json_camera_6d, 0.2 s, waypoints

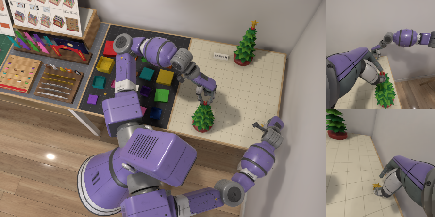R 497 80 1411, -10 16 98, 75 -63 18, 21, tips 15 22 124, 15 72 125, 6 44 74, -10 40 66. L 181 -30 1241, 3 75 66, -99 -5 10, 4, tips 16 -33 125, 16 -61 126, 6 -44 68, -10 -42 61. Base. Camera 1437, -8 -36 -93
{"right": {"position": [0.497, 0.080, 1.411], "rotation": [-0.649, -0.759, 0.055, 0.754, -0.631, 0.182], "gripper": 0.021, "thumb": [0.015, 0.022, 0.124], "index": [0.015, 0.072, 0.125], "middle": [0.006, 0.044, 0.074], "ring": [-0.010, 0.040, 0.066]}, "left": {"position": [0.181, -0.030, 1.241], "rotation": [-0.112, 0.662, -0.741, -0.993, -0.051, 0.105], "gripper": 0.004, "thumb": [0.016, -0.033, 0.125], "index": [0.016, -0.061, 0.126], "middle": [0.006, -0.044, 0.068], "ring": [-0.010, -0.042, 0.061]}, "base": [0.000, 0.000, 0.000]}

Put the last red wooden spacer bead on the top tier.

{"right": {"position": [0.497, 0.080, 1.411], "rotation": [-0.649, -0.759, 0.055, 0.754, -0.631, 0.182], "gripper": 0.021, "thumb": [0.015, 0.022, 0.124], "index": [0.015, 0.072, 0.125], "middle": [0.006, 0.044, 0.075], "ring": [-0.010, 0.040, 0.065]}, "left": {"position": [0.181, -0.030, 1.241], "rotation": [-0.112, 0.663, -0.740, -0.993, -0.051, 0.105], "gripper": 0.000, "thumb": [0.015, -0.039, 0.123], "index": [0.017, -0.056, 0.125], "middle": [0.006, -0.044, 0.068], "ring": [-0.010, -0.042, 0.061]}, "base": [0.000, 0.000, 0.000]}
